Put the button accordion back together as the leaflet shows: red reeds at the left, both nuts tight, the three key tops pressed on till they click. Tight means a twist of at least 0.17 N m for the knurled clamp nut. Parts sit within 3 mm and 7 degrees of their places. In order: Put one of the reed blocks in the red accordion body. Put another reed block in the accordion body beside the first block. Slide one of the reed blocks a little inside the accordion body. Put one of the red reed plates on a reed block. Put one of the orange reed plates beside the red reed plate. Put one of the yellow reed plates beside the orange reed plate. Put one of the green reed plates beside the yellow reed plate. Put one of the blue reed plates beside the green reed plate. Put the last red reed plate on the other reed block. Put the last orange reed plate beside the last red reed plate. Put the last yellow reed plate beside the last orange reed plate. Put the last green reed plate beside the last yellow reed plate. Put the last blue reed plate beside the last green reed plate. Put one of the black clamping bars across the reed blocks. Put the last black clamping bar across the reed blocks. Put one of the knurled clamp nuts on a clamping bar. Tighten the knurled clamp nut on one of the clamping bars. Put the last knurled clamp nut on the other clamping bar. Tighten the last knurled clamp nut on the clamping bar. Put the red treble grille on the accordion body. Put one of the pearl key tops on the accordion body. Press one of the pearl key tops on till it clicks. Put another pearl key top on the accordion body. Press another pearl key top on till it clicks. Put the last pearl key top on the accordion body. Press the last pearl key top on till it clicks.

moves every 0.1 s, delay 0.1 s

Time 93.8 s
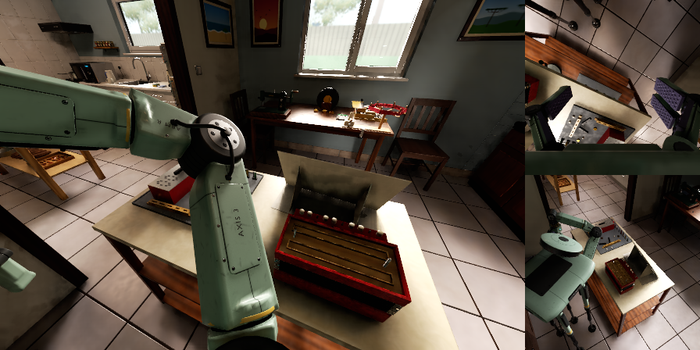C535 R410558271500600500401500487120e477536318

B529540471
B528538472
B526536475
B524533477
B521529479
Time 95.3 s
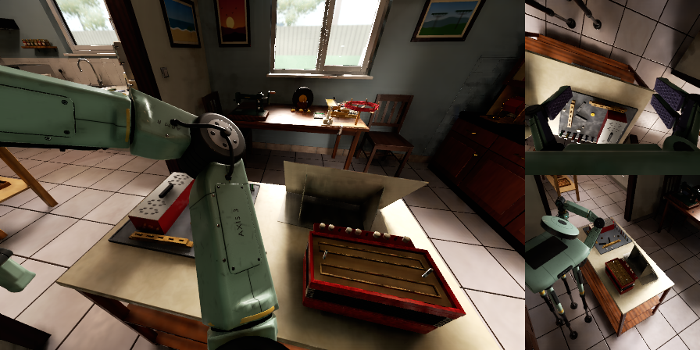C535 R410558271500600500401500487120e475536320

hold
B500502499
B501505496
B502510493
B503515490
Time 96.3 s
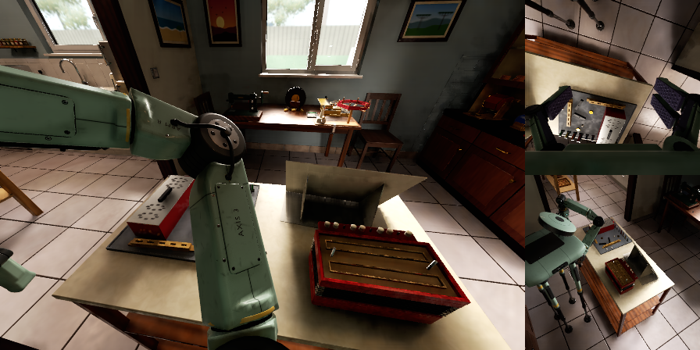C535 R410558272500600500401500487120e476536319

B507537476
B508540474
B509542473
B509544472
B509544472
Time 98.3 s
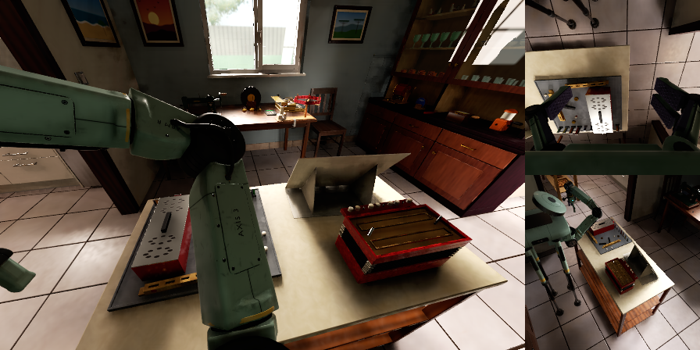C535 R410558271500600500401500487120e476536320

hold
hold
hold
R507510507500504500460
R515521515500510500460
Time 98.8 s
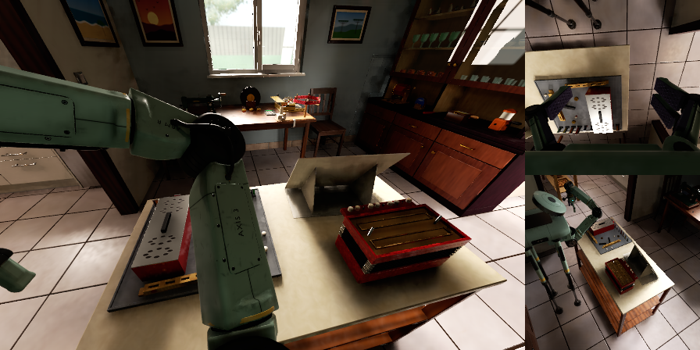C535 R410558272500600500401500488120e476536320

R523534524500519500460
R528541528500527500460
R532545531500533500460
R532544532500536500460
R533546533499540500460
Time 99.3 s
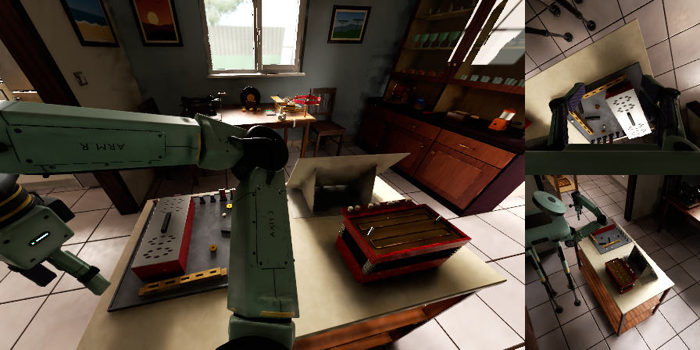C535 R424578285500600500405500532084e496544326

R532545531499541500460
R532545531500540500460
R532546532501538499500
R531545532500533500500
R530545530500528500500
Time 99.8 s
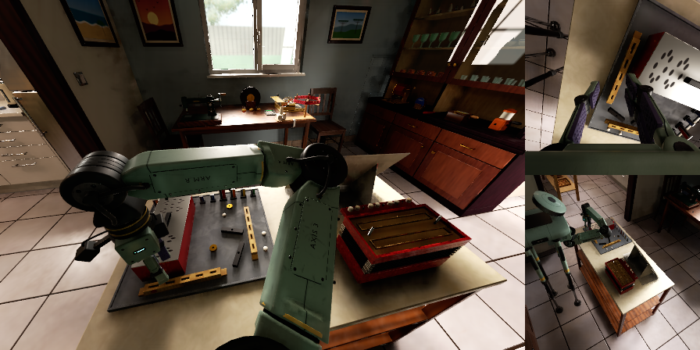C535 R441603302500600500451500587038e526552324

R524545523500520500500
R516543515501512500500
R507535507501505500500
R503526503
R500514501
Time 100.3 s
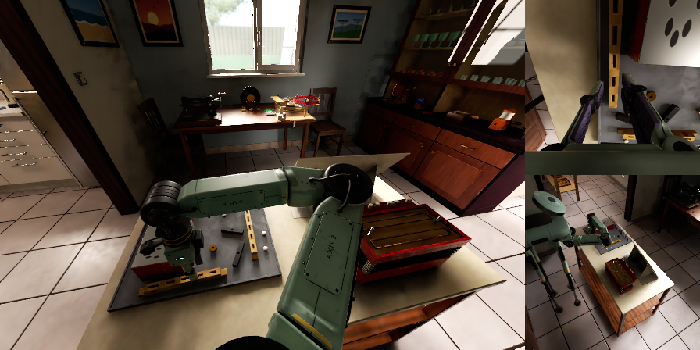C536 R450624311500600499475501597030e540562320

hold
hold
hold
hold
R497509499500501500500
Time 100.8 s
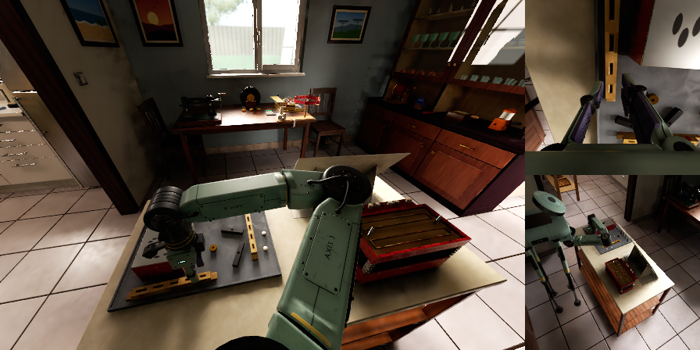C536 R450627311500600500475500597030e540563321

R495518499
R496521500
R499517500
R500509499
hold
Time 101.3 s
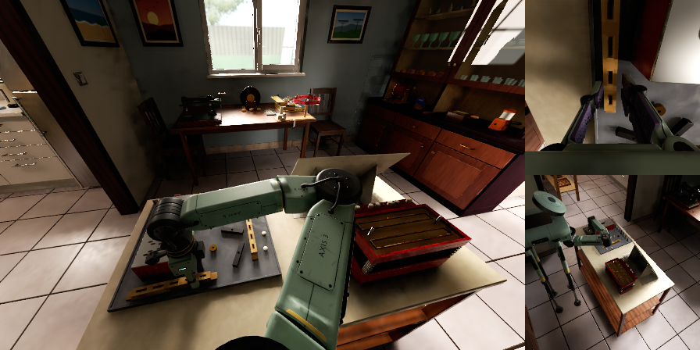C536 R449635311500600500476500597030e538567323

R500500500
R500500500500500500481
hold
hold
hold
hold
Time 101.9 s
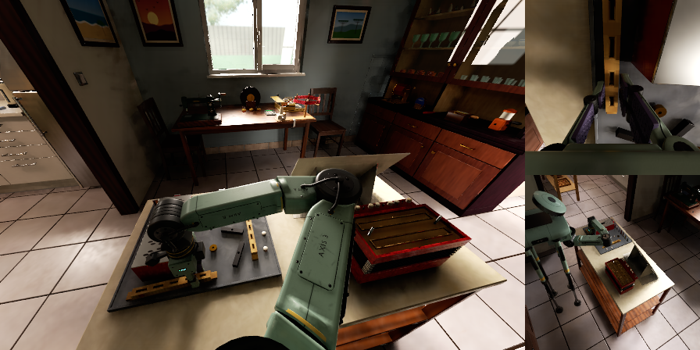C535 R449635311500600500476500597020e538567323

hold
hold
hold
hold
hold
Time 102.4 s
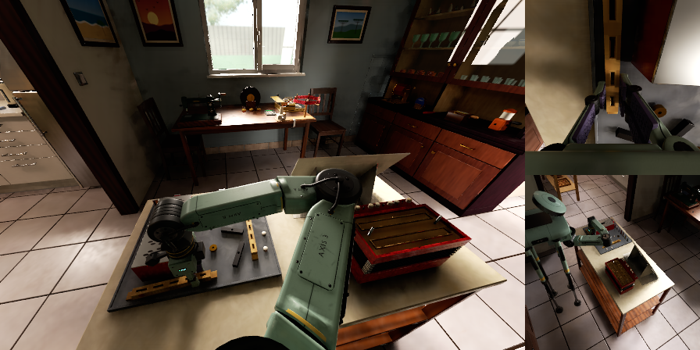C536 R449635311500600500476500597019e538567323

R500489500
R500477500
R501464501500501500500
R503456501
R511456501500504500500
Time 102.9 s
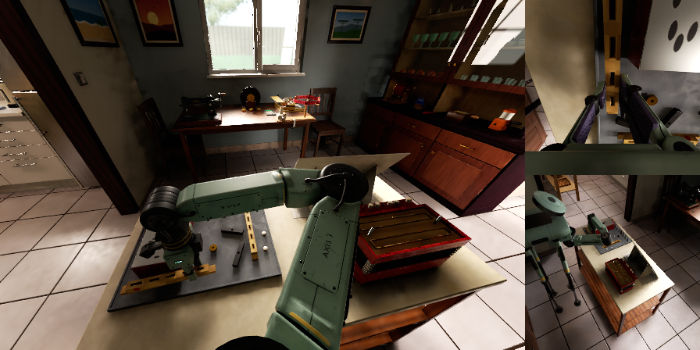C536 R449623311500600500477500597019e539563321

R522463502500509499500
R539474503499516499500
R554482504499524500500
R563487505500531500500
R563489505500535499500
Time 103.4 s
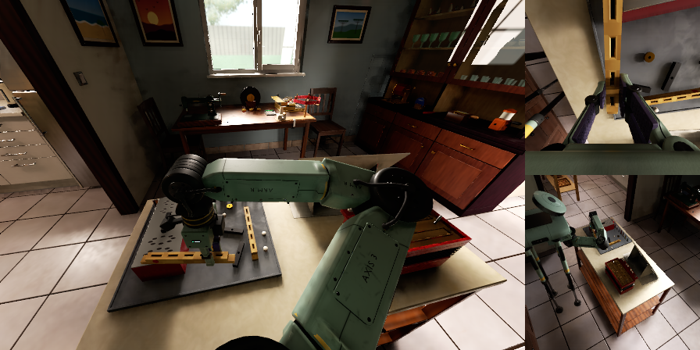C536 R468608312499600500505500600019e555556307

R563489505499539499500
R563488505499541499500
R565488505500545499500e531500432
R563488505500546499500
R565488505500548499500
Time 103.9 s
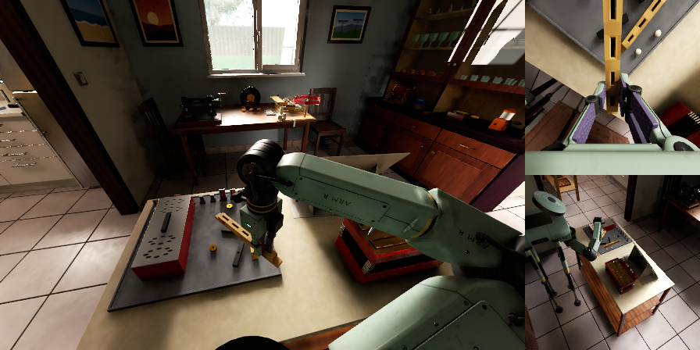C535 R501602315500600500572500570019e577556274

R563488505500548499500
R564488505500550499500
R563488505500549499500
R564488505500549499500
R564488505500548499500
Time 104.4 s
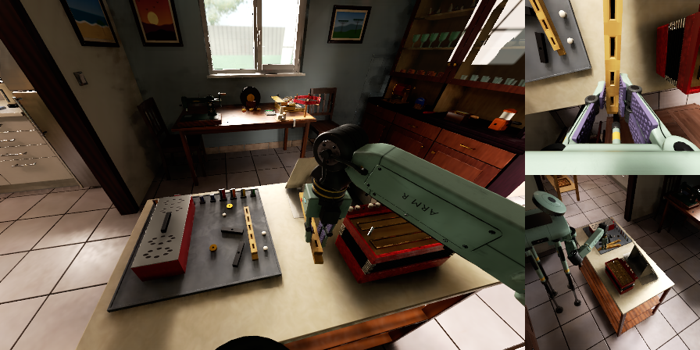C536 R535595317500600499599500488019e581552244

R564489505501546499500
R563490505501543499500e496495484
R565493505500542499500e498498492
R565496506500540499500e501503499
R564499506500535498500e502504503
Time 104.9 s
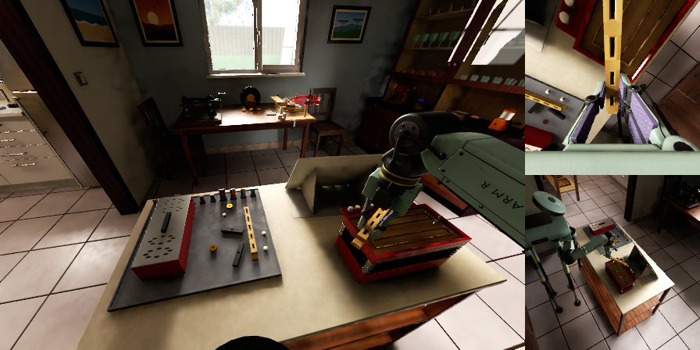C535 R569590320499600500559500420019e578548232

R561501506500530498500
R552505505500523499500
R542510504500517499500
R523516503501509498500
R508518502
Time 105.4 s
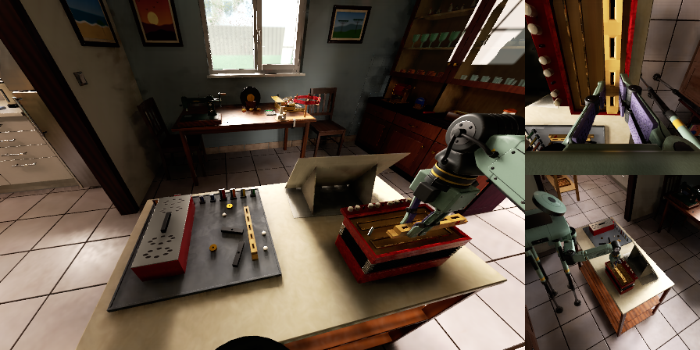C536 R596592321499600499519500402019e579550235

R501512501500500499500
R500504501
hold
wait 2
R499501501
R500503502
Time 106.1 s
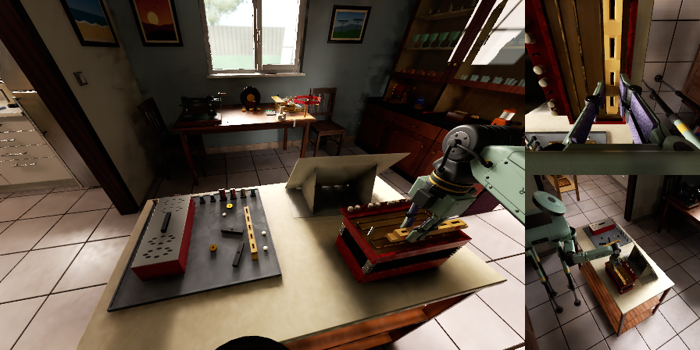C536 R597596322500600500518500402019e580552234

R500504503
R500504503500499500500
R500505503
R501505502
R501505501
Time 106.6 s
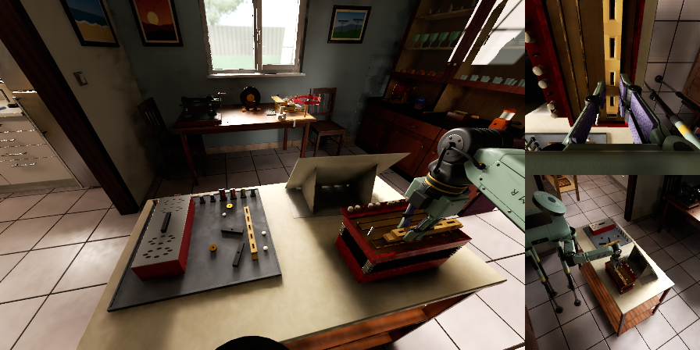C535 R597599323500600500519500402019e581553236

R500505501
R500505500
R500505500
R500506500
R500506500
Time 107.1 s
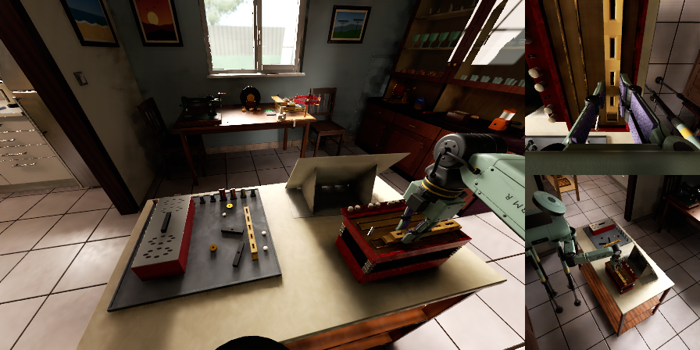C535 R597601324501600500519500402019e581554235

R500506500
hold
hold
R500500500500500500500
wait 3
R500501501500500500514
R500502501500500501510
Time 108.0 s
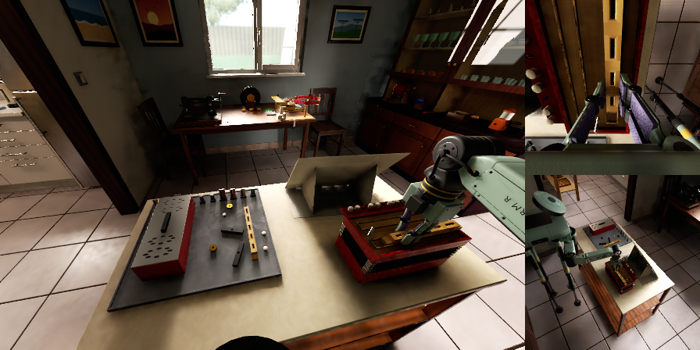C535 R597602323501600500519500402019e581554235

hold
R500501500500500501500
hold
hold
R499487500
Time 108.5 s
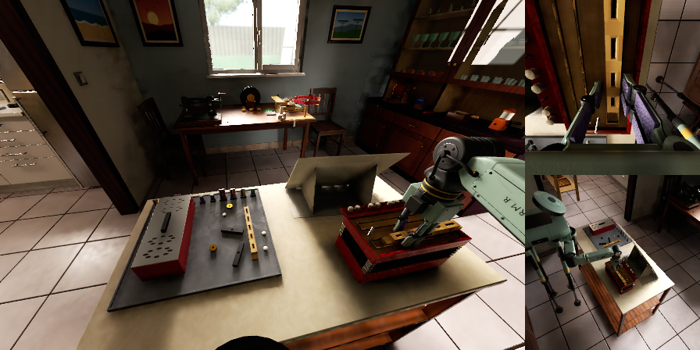C535 R597603324500600500519500402029e581555236

R495475501500499500500
R480473506500495500500
R464481512500490500500
R449490517500484500500
R440497520500479500500
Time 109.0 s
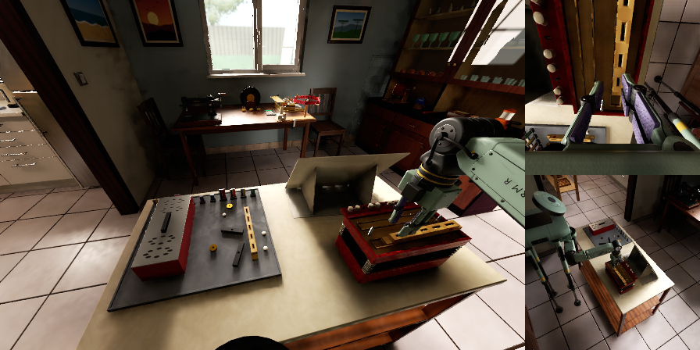C535 R589593326500600500526500403030e580550238

R437504520500476500500
R437510520500473500500
R438515520500471501500
R439518519500471501500
R439520519500470501500
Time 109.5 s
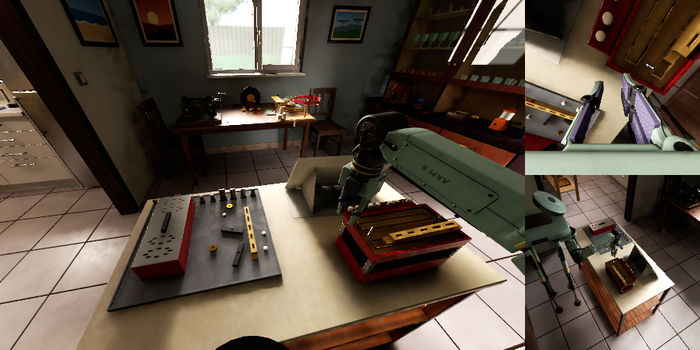C535 R556596337501600500566499425030e580550251

R439520520500469501500
R439520520500469501500
R439521520500470501500e489514550
R440520519500472500500
R438521520501472500500
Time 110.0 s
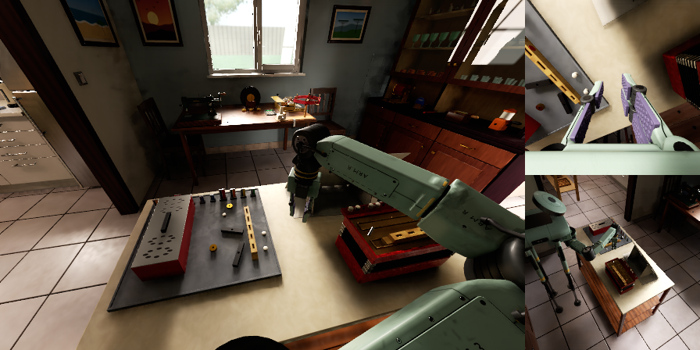C536 R525607347500600499595500470030e577555274

R439520519501475501500
R441520518500478501500
R446522517500482501500
R456524515501487501500
R471523510501492501500
